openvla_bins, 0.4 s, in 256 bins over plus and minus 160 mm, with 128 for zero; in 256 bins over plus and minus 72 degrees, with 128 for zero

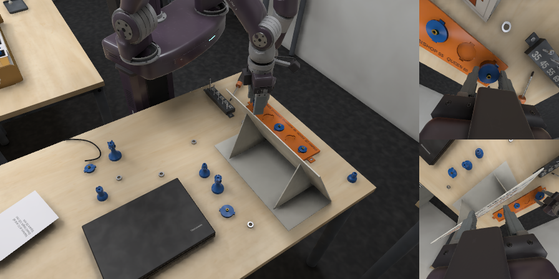R 135 -110 943, 0 66 75, -13 -75 65, 62. L 204 -161 1333, -1 67 74, -88 -37 31, 46. Base. Camera 942, 0 -67 -75

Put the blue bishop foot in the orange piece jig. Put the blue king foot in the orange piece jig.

97 191 119 127 137 138 169 128 128 128 128 128 128 100 128 128 128
